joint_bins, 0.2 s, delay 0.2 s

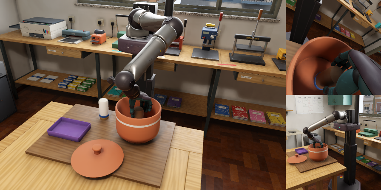R joints -41 86 -61 69 -107 -101 -2, 504 133 144, 0 -1 -100, -93 36 -1, 54, tips 15 12 125, 21 81 126, 3 82 126, -12 81 121, -28 83 110. Torso joints 925. Base. Camera 1334 357 717, -85 -21 -49, -26 97 4

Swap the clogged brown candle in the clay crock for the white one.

125 116 136 163 164 155 169 143 128 128 128 128 128 128 128 128 128 128 128 128 128 128 128 128 128 128 128
